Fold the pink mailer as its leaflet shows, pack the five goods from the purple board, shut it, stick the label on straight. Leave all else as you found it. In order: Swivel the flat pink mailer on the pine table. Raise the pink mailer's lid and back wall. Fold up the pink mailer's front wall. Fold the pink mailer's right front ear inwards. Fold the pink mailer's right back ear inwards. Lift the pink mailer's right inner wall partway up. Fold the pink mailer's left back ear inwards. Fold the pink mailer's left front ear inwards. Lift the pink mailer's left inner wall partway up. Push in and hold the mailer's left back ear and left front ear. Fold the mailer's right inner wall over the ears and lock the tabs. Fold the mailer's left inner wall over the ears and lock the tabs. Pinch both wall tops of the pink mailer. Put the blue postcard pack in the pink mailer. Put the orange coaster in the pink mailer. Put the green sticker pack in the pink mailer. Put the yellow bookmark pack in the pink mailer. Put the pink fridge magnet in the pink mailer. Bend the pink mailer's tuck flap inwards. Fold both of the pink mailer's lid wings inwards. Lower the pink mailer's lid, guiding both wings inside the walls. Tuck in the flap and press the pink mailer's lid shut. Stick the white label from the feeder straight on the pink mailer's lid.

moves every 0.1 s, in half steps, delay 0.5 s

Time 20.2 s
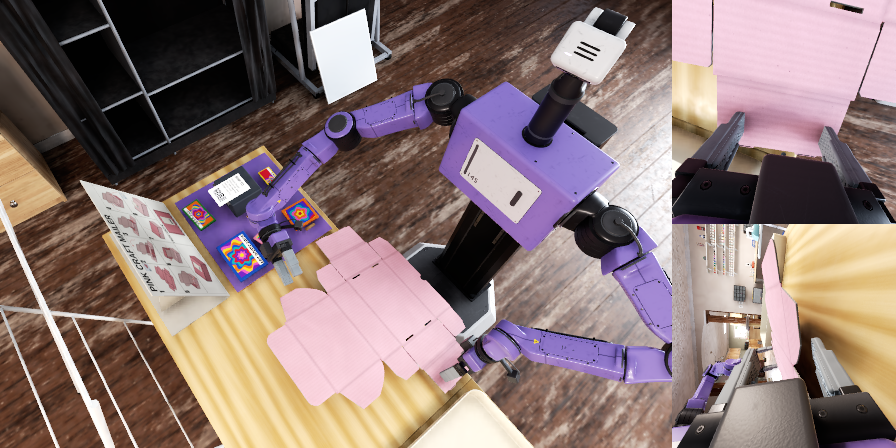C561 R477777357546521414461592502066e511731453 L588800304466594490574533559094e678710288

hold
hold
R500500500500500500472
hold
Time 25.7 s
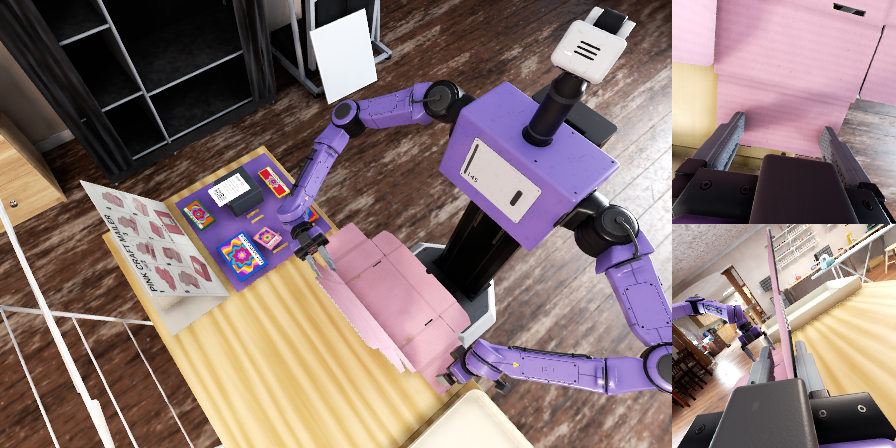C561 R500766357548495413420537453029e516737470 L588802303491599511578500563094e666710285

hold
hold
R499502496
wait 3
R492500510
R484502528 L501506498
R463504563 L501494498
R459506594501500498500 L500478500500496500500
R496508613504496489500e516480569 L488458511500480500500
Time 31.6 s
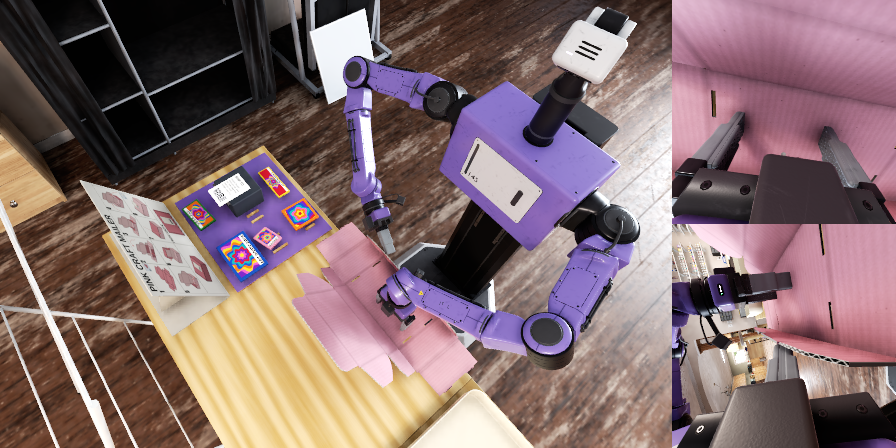C561 R547787382533535412478593529000e524720499 L548802341500600500438500579094e610711298

R538486530493494491500
R551494537498494493500
R553504536493500491500
R546514531481508487500
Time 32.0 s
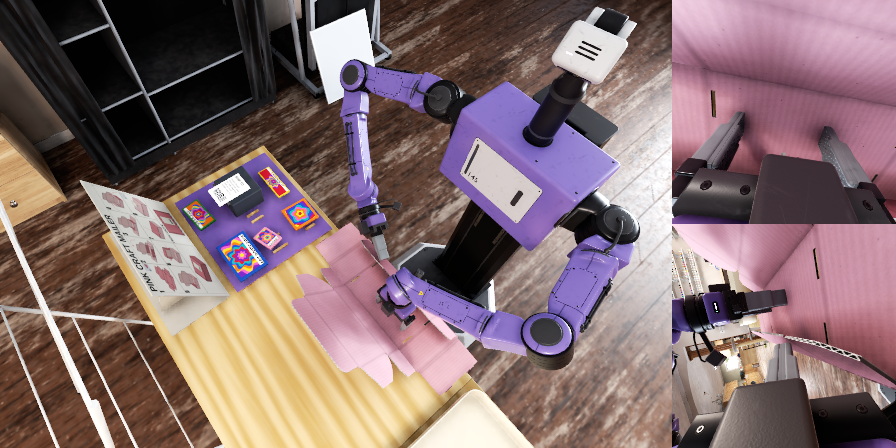C561 R543789379530540413475591533000e522720497 L548802341500600500438500579094e610711298

R539520528470516483500
R524520536482512490500
R507518551512494502500
R493518561538478513500
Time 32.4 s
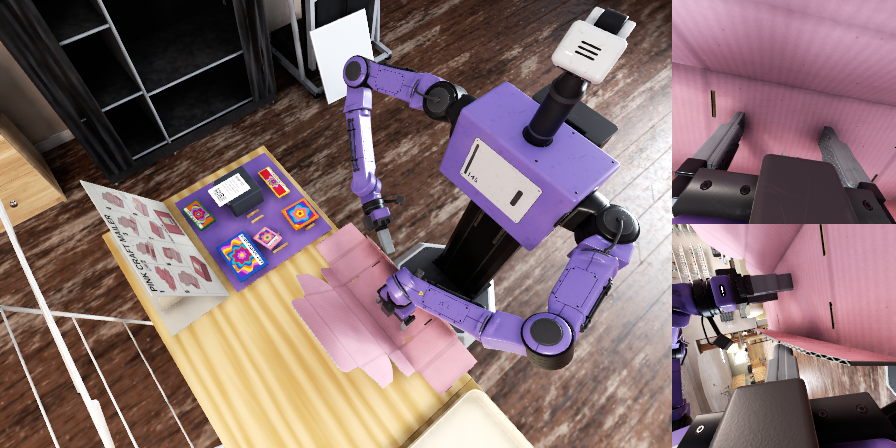C561 R549786384533535412478593529000e525719500 L548802341500600500438500579094e610711298

R484520558547474518500
R478522550545474518500
R475526542543476517500
R472532539545474516500
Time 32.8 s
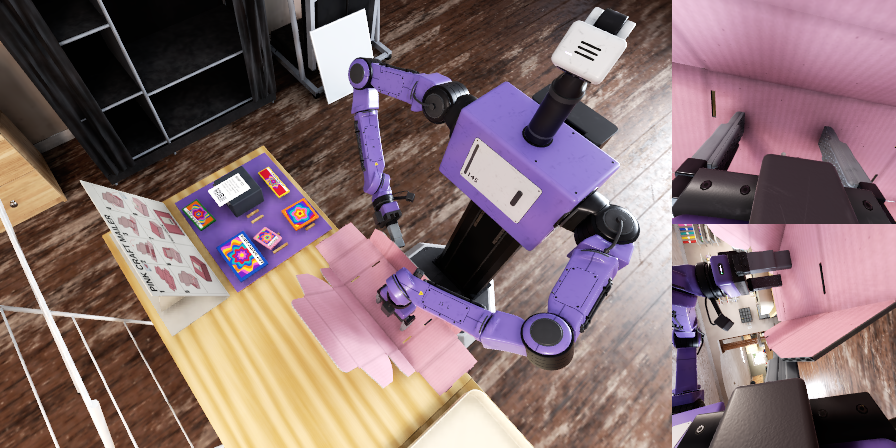C561 R556789390530521407488598518000e529722503 L548802341500600500438500579094e610711298

R467536535545476518500
R459528515533482514500
R455516490
R453498471
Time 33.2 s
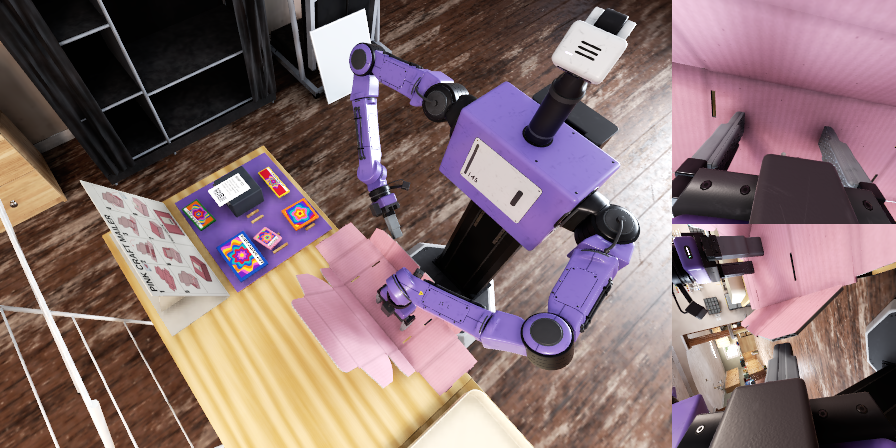C561 R555792400539544419475590537000e529711507 L548802341500600500438500579094e610711298

R449486463502500501500
R451476458
R456472451
R465472443
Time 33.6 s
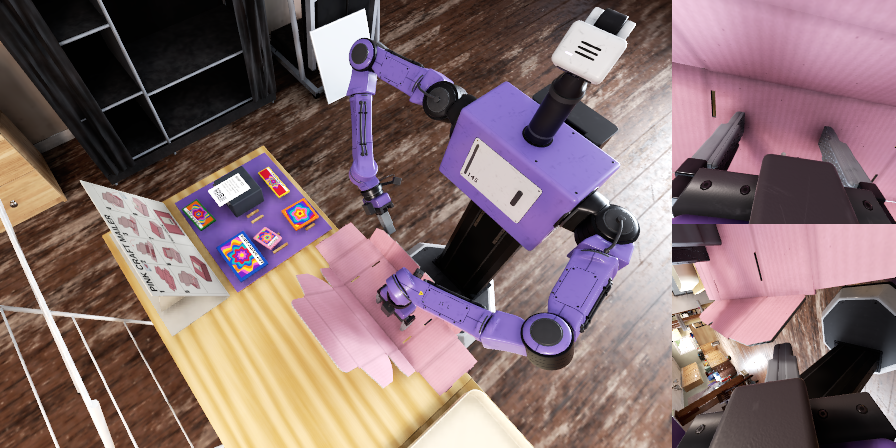C561 R550797406544566439461575553000e528710506 L548802341500600500438500579094e610711298

R476474436e479526469
R487480434e478530465
R498486434e479532463
R512492441e481528464
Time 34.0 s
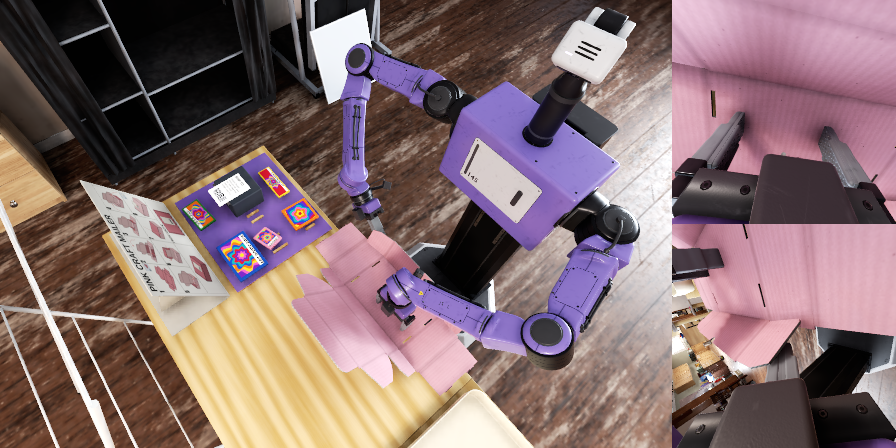C561 R542796401544568441459573554000e525713503 L548802341500600500438500579094e610711298

R524496449
R530500462
R531500473
R522500485
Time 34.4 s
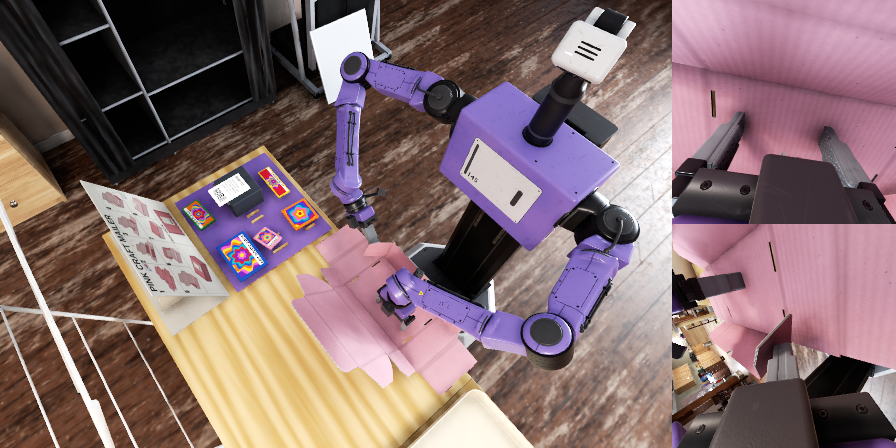C561 R537791391544568442459573554000e522717497 L548802341500600500438500579094e610711298

hold
hold
R499502497
hold
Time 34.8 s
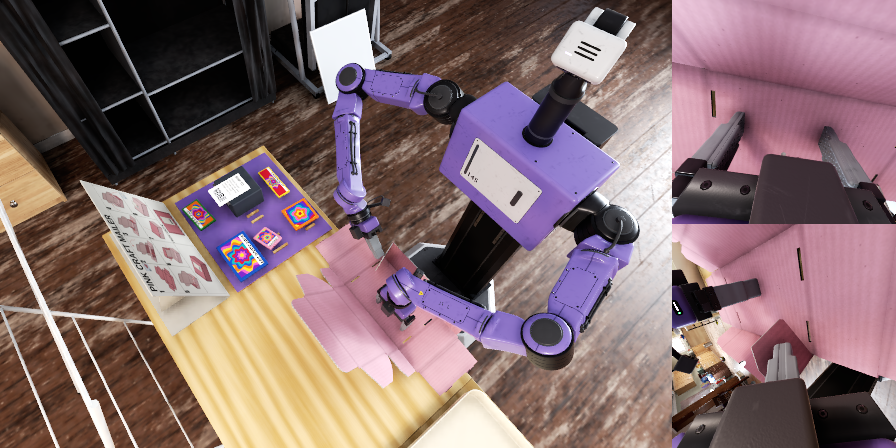C561 R540790381544568441459573554000e518721491 L548802341500600500438500579094e610711298

hold
hold
hold
R499502497
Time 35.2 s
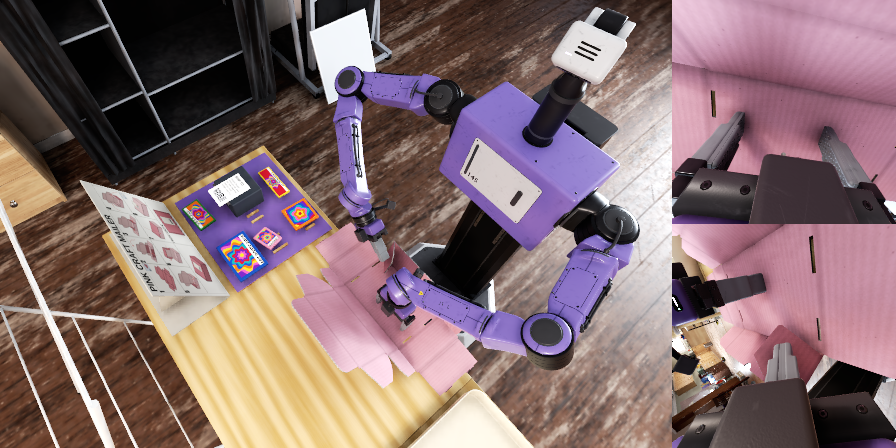C561 R543790380544568441459573554000e518722490 L548802341500600500438500579094e610711298

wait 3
R456500529
R409496555
R366496561
R352496541500498500500e502490507
R346500510e487512476
R345502484e474530446
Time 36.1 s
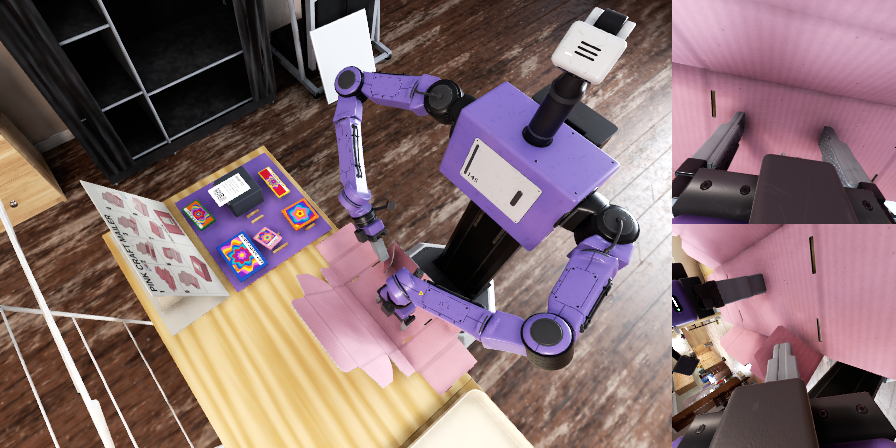C561 R543790380544568441459573554000e518722490 L548802341500600500438500579094e610711298

R350506456e465540418
R361512437
R390522409500498500500
R427534394
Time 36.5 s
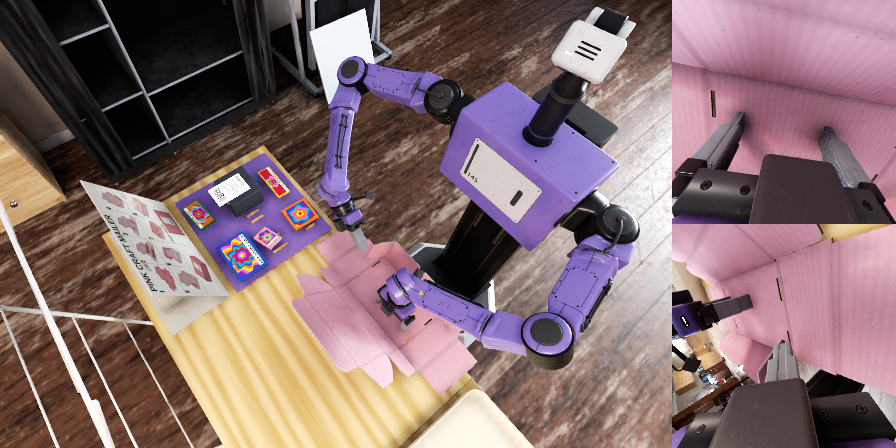C561 R524789389544568441459573554000e520718495 L548802341499600500438500579094e610711298

R484544401
R527544429e500530447
R549532468e507518498
R550516503e508506530
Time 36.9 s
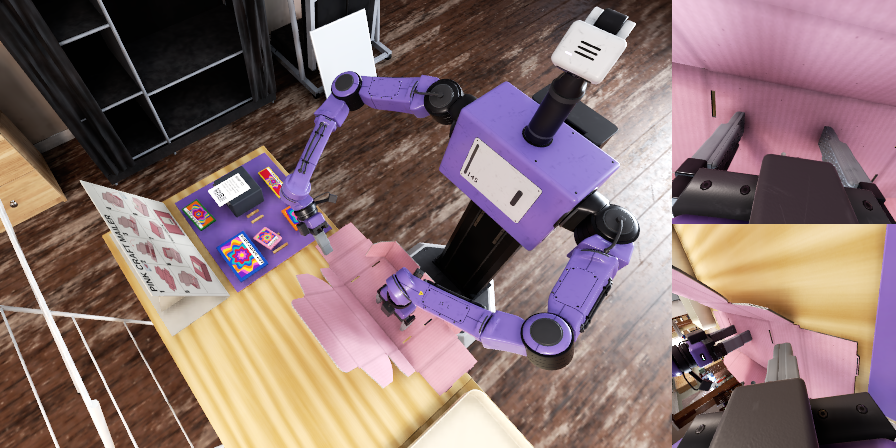C561 R498790383545568442459574554000e514724482 L548802341500600500438500579094e610711298

R545496524496502499500e509494552
R552492533494500494500e511494559
R560486534491498490500
R563476526489500490500
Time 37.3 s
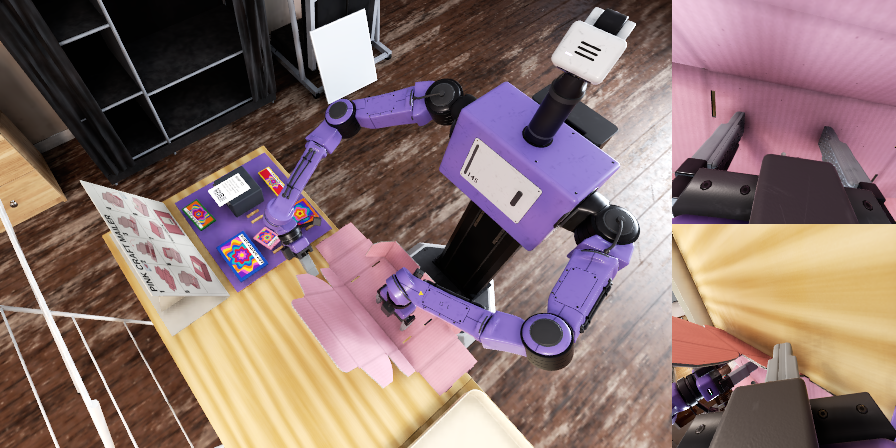C561 R491796367546567442459574553000e511730463 L548802341500600500438500579094e610710298

R562466515488500492500
R566468506488500492500
R564476493
R562484481
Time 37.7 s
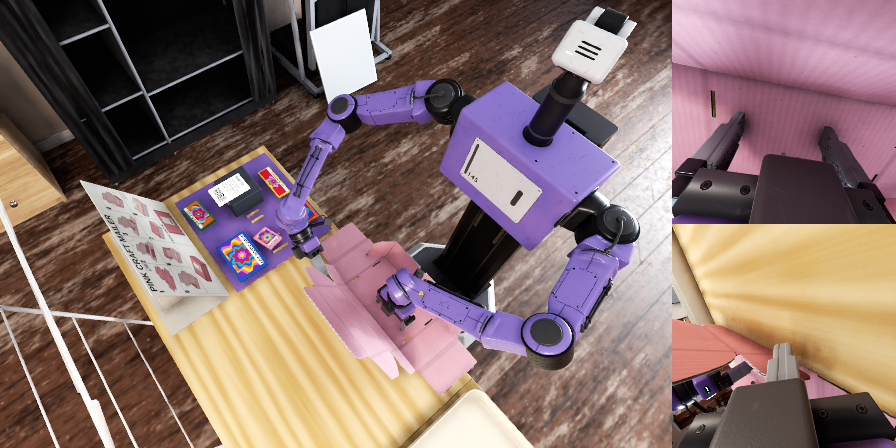C561 R499796370546566440460575552000e513730470 L548802341500600500439500579094e610711298

R551492469499498497500
R540496459e498514480
R525500458
R516500459
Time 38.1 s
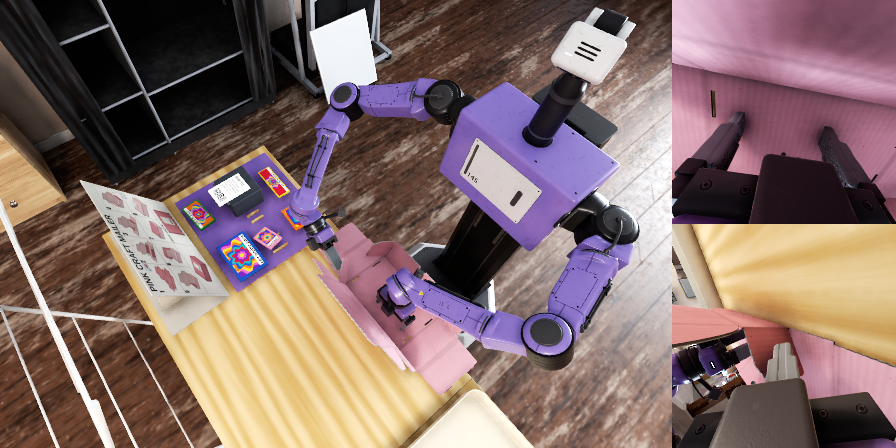C561 R511791373549559436464581547000e515728480 L548802341500600500439500579094e610711298

R507500468
R502500475
hold
R498502493
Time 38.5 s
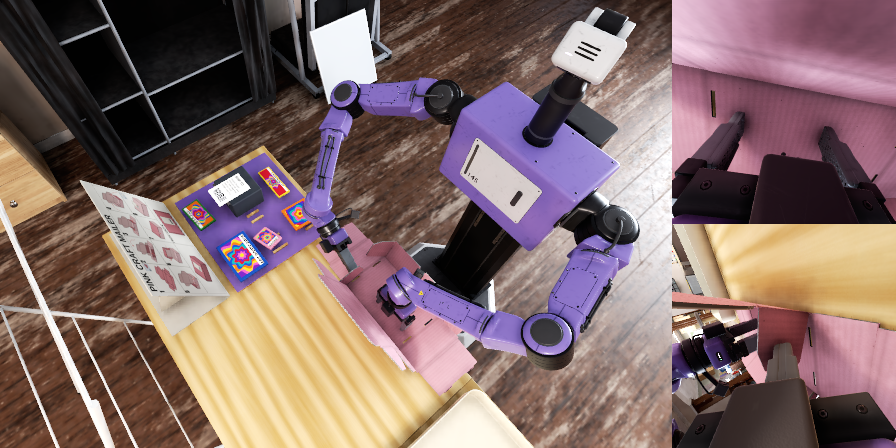C561 R520789369550557435465582545000e515728480 L548802341500600500439500579094e610711298

hold
hold
R475494546504502512500
R456488597507504524500
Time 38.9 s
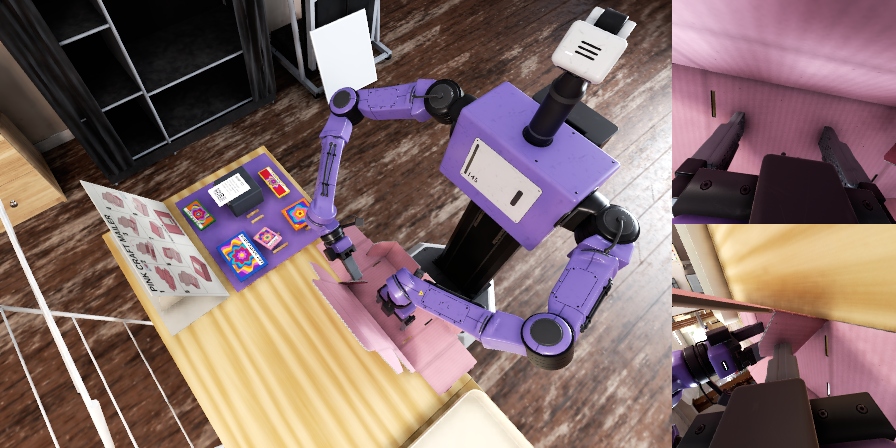C561 R523788363550557435465582545000e514730475 L548802341500600500439500579094e610711298

R445488640508506532500e531428617
R455494652510504533500e546426618
R467508654510504533500
R474518652509504535500
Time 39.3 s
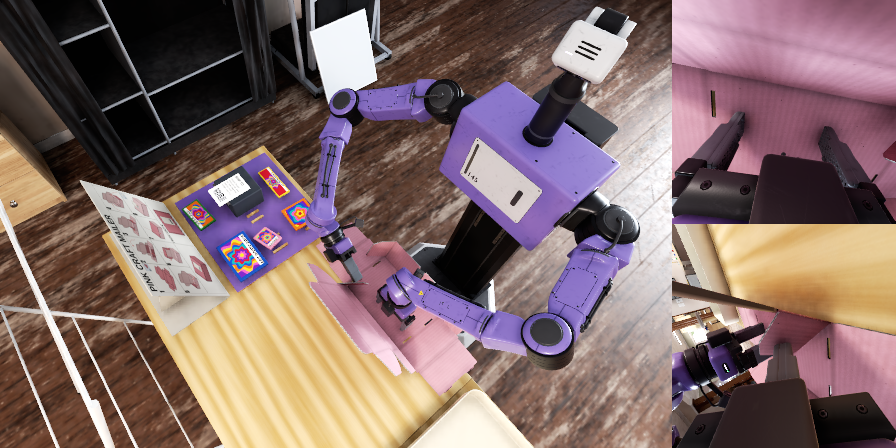C561 R523788362550557435465582545000e514730475 L548802341500600500439500579094e610711298

R481536650509506535500
R486556643509506535500
R489588617512506534500
R492612582510504531500
